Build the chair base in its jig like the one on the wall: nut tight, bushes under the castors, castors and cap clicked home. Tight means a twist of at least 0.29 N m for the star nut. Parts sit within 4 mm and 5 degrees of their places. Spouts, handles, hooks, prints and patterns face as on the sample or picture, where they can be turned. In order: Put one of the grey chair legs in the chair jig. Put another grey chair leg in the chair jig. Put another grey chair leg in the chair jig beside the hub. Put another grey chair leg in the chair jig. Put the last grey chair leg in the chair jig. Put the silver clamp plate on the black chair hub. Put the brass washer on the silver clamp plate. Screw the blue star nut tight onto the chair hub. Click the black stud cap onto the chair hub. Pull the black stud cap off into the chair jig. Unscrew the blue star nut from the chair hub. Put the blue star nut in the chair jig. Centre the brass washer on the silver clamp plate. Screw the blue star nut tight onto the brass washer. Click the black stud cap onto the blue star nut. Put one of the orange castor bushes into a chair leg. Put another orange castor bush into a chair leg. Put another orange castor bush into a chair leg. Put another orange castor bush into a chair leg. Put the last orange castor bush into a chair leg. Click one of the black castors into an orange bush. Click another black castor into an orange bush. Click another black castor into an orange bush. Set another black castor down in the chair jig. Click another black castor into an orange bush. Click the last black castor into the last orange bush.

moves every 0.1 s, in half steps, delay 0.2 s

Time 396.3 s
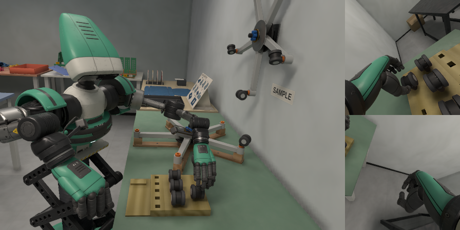C518 R460596358500600500593500464002t518535607i518560608m506544575r490540566l479539560e357570378 L529625436500599484493516598055t515488625i521418626m505418626r487419622l472416609e507591548

L500528500
L500514500
hold
hold
Lt500497500i500503500m499503500r500503500l500502500
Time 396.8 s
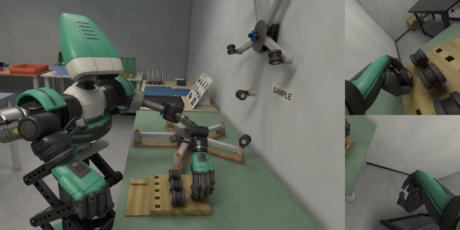C518 R460596358500600500593500464002t518535607i518560608m506544575r490540566l479539560e357570378 L528633436500599484493516598055t515488625i521418626m505418626r487419622l472416609e506595548

Lt500495500i500505500m499506500r500505500l500504500
Li500505500r500505500
Lt500496500i500505500m500506500r500505500l500504500
Lt500500499i500501500m500501500r500506500l500504500
Lt500489499i500505499m500503499l500506500
Lt501477496i500510498m500505498r501502500
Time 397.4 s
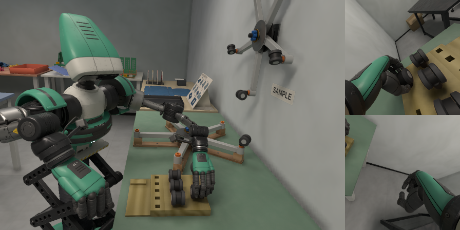C518 R460596358500600500593500464002t518535607i518560608m506544575r490540566l479539560e357570378 L528633436500599484493516598047t515485625i521423626m504424626r487424622l472422609e506595549

Lt502469493i500514497m500507498r501503499
Lr501504499
Lt501470492i500516497m500509498l500502500
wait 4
L500498500
L500486500
L500472500
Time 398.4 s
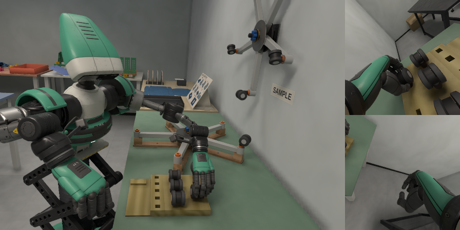C518 R460596359500600500593500464002t518535607i518560608m506544575r490540566l479539560e357570378 L528633436500599484493516598043t516482624i521424625m504425625r487425622l472428609e506595549

L500450500e508474500
L500434500
L500414500
L498406501
L498412501
